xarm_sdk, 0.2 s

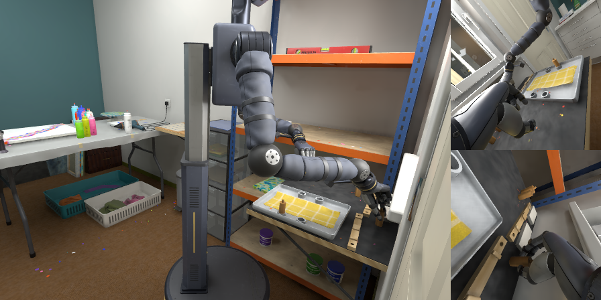R 535 -295 42, 40 -30 -87, 65 76 3, 15, tips 15 30 124, 23 60 125, 6 59 126, -9 40 60, -21 40 55. L 367 14 90, 1 -44 -90, -4 90 -44, 21, tips 15 -22 124, 15 -72 125, 7 -43 74, -10 -40 66, -21 -39 60. Base. Camera -49 -1012 482, 6 95 -29, 100 -5 4
right.set_servo_cartesian([534.5, -294.8, 41.9, 177.7, 29.8, 138.2])
right.set_gripper_position(134)
right.move_thumb(15.1, 29.8, 124.2)
right.move_index(23.5, 60.3, 125.4)
right.move_middle(5.7, 59.4, 125.5)
right.move_ring(-9.4, 40.0, 60.4)
right.move_little(-20.7, 40.1, 54.6)
left.set_servo_cartesian([366.7, 13.8, 90.2, -154.2, -0.2, -177.8])
left.set_gripper_position(186)
left.move_thumb(14.6, -21.6, 124.0)
left.move_index(14.8, -71.9, 125.4)
left.move_middle(6.6, -43.4, 74.0)
left.move_ring(-10.2, -40.4, 65.7)
left.move_little(-21.2, -38.9, 59.5)
base.move(0.0, 0.0, 0.0)

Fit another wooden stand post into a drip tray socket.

right.set_servo_cartesian([534.6, -293.9, 43.8, 177.7, 29.8, 138.2])
right.set_gripper_position(1)
right.move_thumb(16.0, 41.1, 121.3)
right.move_index(22.4, 54.2, 123.5)
right.move_middle(5.5, 53.8, 123.4)
right.move_ring(-9.5, 40.0, 58.0)
right.move_little(-20.9, 39.5, 54.0)
left.set_gripper_position(183)
left.move_thumb(14.5, -21.7, 124.0)
left.move_index(14.5, -72.0, 125.1)
left.move_middle(6.5, -43.6, 74.2)
left.move_ring(-10.3, -40.2, 65.6)
left.move_little(-20.8, -39.0, 59.6)
base.move(0.1, 0.0, 0.0)
